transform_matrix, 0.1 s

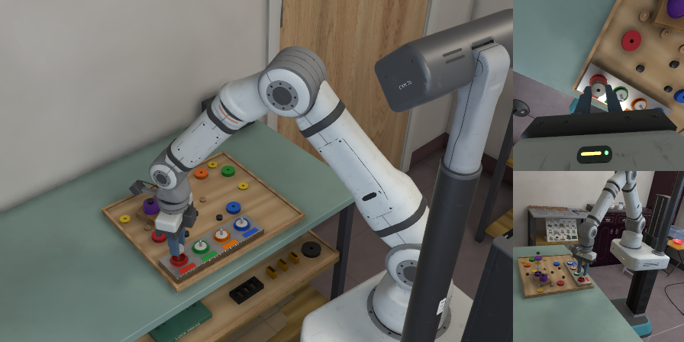R 507 277 79, 1 0 -100, 64 -77 0, 25. Base. Camera -476 750 1161, 64 -45 -63, -57 -82 0
matrix: 0.769 0.640 0.005 0.507 0.640 -0.769 0.003 0.277 0.006 0.001 -1.000 0.079; gripper: 0.025
base: 0.000 0.000 0.000

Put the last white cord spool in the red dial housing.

matrix: 0.768 0.640 0.006 0.507 0.640 -0.768 0.003 0.276 0.006 0.002 -1.000 0.077; gripper: 0.021
